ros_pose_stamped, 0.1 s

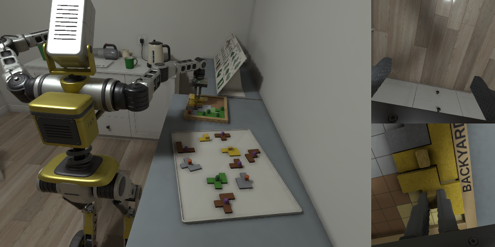R 561 -447 48, 0 0 -100, 4 100 0, 12. L 469 254 195, 0 0 -100, 0 100 0, 110. Base. Camera -693 -462 644, 84 5 -54, 9 -99 4
right_pose: {position: {x: 0.5613, y: -0.4469, z: 0.0483}, orientation: {x: -0.019, y: -1.000, z: 0.001, w: 0.001}}
right_gripper: {position: 0.0118}
left_pose: {position: {x: 0.4692, y: 0.2537, z: 0.1946}, orientation: {x: 0.000, y: 1.000, z: 0.000, w: 0.000}}
left_gripper: {position: 0.1100}
base: {forward: 0.0000, left: 0.0000, turn_left: 0.000}

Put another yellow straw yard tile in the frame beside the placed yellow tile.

right_pose: {position: {x: 0.5620, y: -0.4482, z: 0.0463}, orientation: {x: -0.019, y: -1.000, z: 0.001, w: 0.001}}
right_gripper: {position: 0.0005}
base: {forward: -0.0001, left: 0.0000, turn_left: 0.000}
